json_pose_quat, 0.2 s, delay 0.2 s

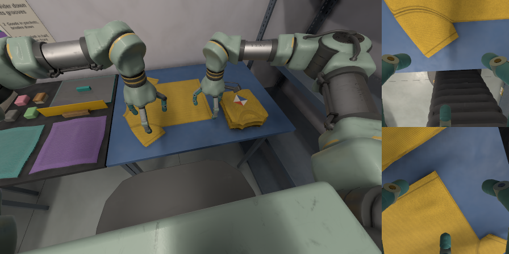R 502 -182 105, 0 0 -100, -50 86 0, 107, tips 0 -62 147, 53 31 147, -53 31 147. L 439 66 165, 0 0 -100, 45 -89 0, 103, tips 0 61 147, 51 -29 146, -51 -29 146. Base. Head -12 54. Camera 98 -15 551, 57 -12 -82, -20 -98 0
{"right": {"position": [0.502, -0.182, 0.105], "rotation": [0.000, 0.261, -0.965, -0.002], "gripper": 0.107, "thumb": [0.000, -0.062, 0.147], "index": [0.053, 0.031, 0.147], "middle": [-0.053, 0.031, 0.147]}, "left": {"position": [0.439, 0.066, 0.165], "rotation": [0.002, -0.972, -0.234, 0.001], "gripper": 0.103, "thumb": [0.000, 0.061, 0.147], "index": [0.051, -0.029, 0.146], "middle": [-0.051, -0.029, 0.146]}, "base": [0.000, 0.000, 0.000], "head": [-0.202, 0.950]}

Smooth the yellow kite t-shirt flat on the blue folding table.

{"right": {"position": [0.501, -0.182, 0.086], "gripper": 0.093, "thumb": [0.000, -0.053, 0.147], "index": [0.047, 0.028, 0.147], "middle": [-0.047, 0.028, 0.147]}, "left": {"position": [0.435, 0.072, 0.126], "rotation": [0.001, -0.942, -0.335, 0.000], "gripper": 0.087, "thumb": [0.000, 0.055, 0.147], "index": [0.042, -0.024, 0.147], "middle": [-0.042, -0.024, 0.147]}, "head": [-0.204, 0.950]}
